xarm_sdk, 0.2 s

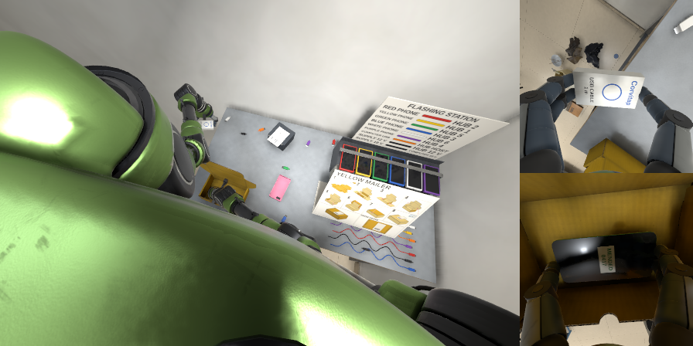R 189 316 839, 12 -1 -99, 14 -99 2, 126, tips 0 -77 145, 12 73 147, -12 73 146. L 471 613 944, -10 21 -97, 62 -75 -22, 84, tips 0 52 145, 12 -49 147, -12 -48 146. Base. Head 30 69. Camera 82 32 1815, 31 18 -93, 50 -86 0
right.set_servo_cartesian([188.8, 315.5, 838.5, 178.7, -6.9, 8.1])
right.set_gripper_position(850)
right.move_thumb(0.0, -77.1, 144.6)
right.move_index(11.5, 73.3, 146.9)
right.move_middle(-11.5, 72.9, 146.3)
left.set_servo_cartesian([470.8, 613.2, 944.2, -167.2, -3.1, 38.7])
left.set_gripper_position(564)
left.move_thumb(0.0, 52.2, 145.4)
left.move_index(11.5, -48.8, 146.7)
left.move_middle(-11.5, -48.4, 146.5)
base.move(0.0, 0.0, 0.0)
head.move(30.2, 68.7)

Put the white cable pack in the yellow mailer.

right.set_servo_cartesian([188.5, 314.8, 837.8, 178.5, -7.0, 8.2])
right.set_gripper_position(801)
right.move_thumb(0.0, -72.2, 146.1)
right.move_index(11.5, 71.8, 147.4)
right.move_middle(-11.5, 67.9, 148.4)
left.set_servo_cartesian([470.9, 613.3, 944.4, -167.2, -3.1, 38.7])
left.set_gripper_position(463)
left.move_thumb(0.0, 34.7, 145.3)
left.move_index(11.5, -35.3, 146.6)
left.move_middle(-11.5, -33.0, 146.2)
base.move(0.1, 0.1, 0.0)
head.move(30.1, 68.6)
